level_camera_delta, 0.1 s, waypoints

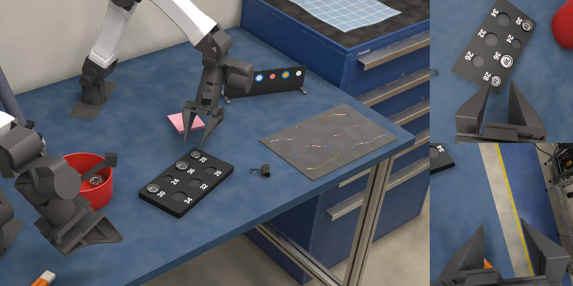R -141 950 998, 56 83 -2, 51 -36 -78, 75. L 13 1021 1395, -20 87 -46, -96 -8 27, 38. Camera 1931, 4 59 81, 100 -6 0

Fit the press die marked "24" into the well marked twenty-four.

R500500500 L500505500
